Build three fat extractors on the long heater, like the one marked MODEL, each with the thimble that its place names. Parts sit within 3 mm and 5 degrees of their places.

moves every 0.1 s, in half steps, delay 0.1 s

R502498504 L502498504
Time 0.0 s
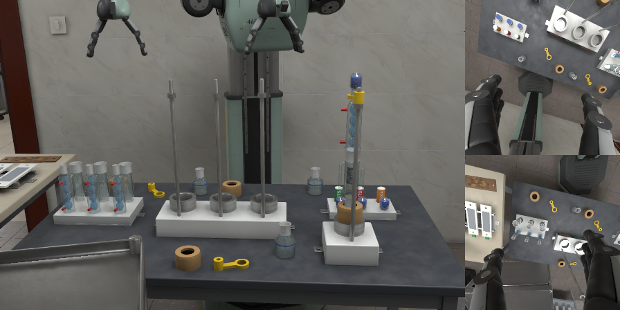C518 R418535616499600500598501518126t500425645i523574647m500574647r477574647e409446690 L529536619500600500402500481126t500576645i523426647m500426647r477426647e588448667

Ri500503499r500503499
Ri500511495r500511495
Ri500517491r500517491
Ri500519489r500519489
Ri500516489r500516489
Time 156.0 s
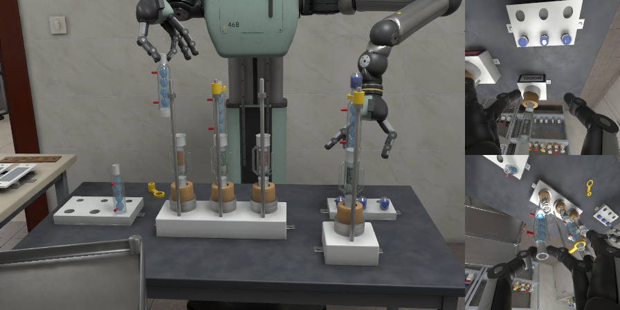C518 R457535573516594470587500548012t500484644i523577645m500513646r477578645e390468643 L587600570491594466597501478070t500545643i523397629m500457645r477400631e651506634

R521524497498504499500
R509524501
R502520504
R499514504
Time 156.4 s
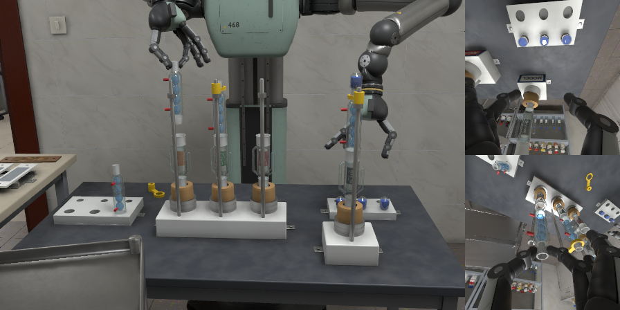C518 R463540572515594469589500545012t500484644i523577645m500513646r477578645e393467639 L587600570491594466597501478070t500545643i523397629m500457645r477400631e651506634

hold
R499502502
hold
hold
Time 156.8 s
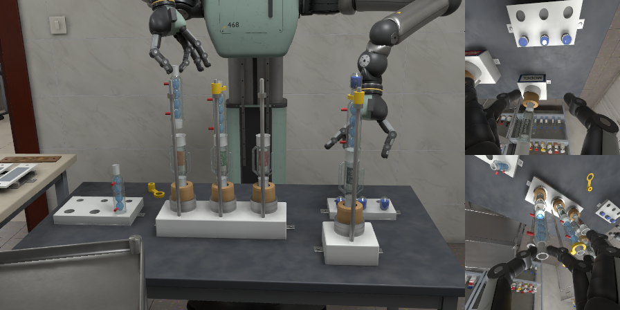C518 R463542572515594469589500545012t500484644i523577645m500513646r477578645e393469638 L587600570491594466597501478070t500545643i523397629m500457645r477400631e651506634

hold
hold
hold
R497500505 L496498502
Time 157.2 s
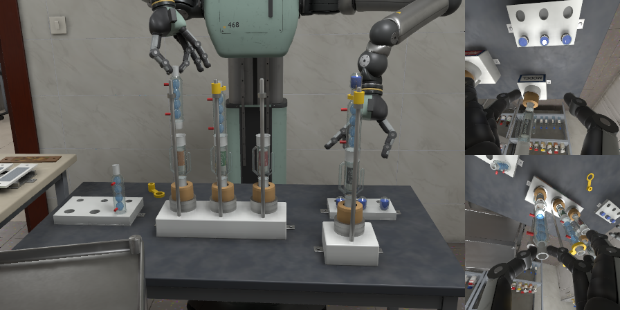C518 R463542572515594469589500545012t500484644i523577645m500513646r477578645e393469638 L587600570491594466597501478070t500545643i523397629m500457645r477400631e651506634

hold
hold
hold
hold
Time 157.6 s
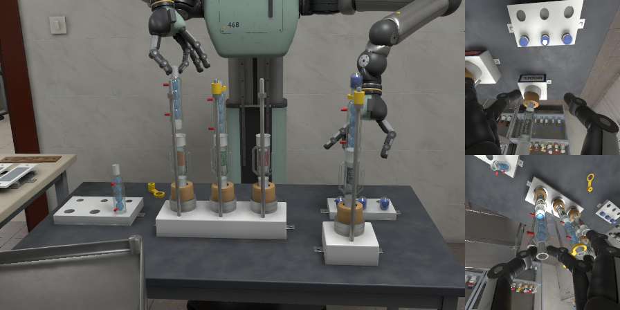C518 R462542572516594469589500545012t500484644i523577645m500513646r477578645e393469639 L587600570491594466597501478070t500545643i523397629m500457645r477400631e651506633

Lt500505502m500496502
Lt500515504m500486503
Lt500524503m500477502
Lt500522501m500476500
